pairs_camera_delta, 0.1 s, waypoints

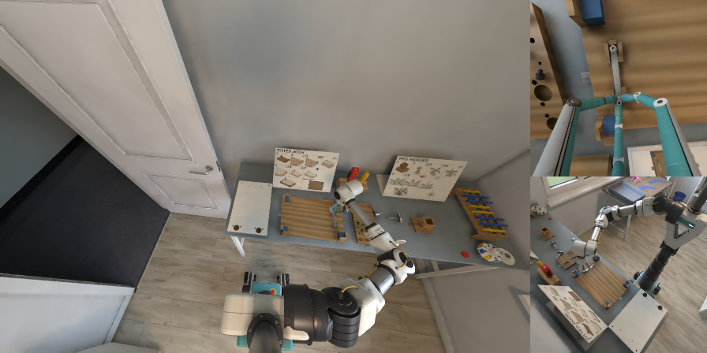R 460 227 1167, 1 57 82, -73 -56 39, 7, tips 0 -9 200, 10 5 200, -9 5 199. Base. Camera 1983, -1 -57 -82

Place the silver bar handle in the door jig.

position x=+0 y=+2 z=+4 rotation rx=+0.0 ry=-0.2 rz=-0.6 grip=-7 index index_x=-1 index_y=+0 index_z=+0 middle middle_x=+0 middle_y=+0 middle_z=+0 | base forward=+1 left=+0 turn_left=+0.0
